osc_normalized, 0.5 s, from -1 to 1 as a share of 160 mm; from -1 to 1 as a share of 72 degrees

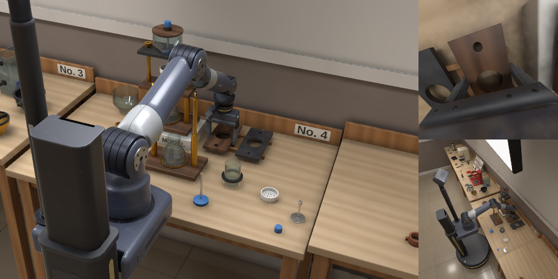R 676 -74 763, -1 0 -100, 0 100 0, 90. Base. Camera -970 -592 1878, 79 27 -55, 35 -94 4

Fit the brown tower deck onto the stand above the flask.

[-0.030, 0.005, 0.436, -0.003, -0.005, 0.000, -0.45, 0.000, 0.000, 0.000]
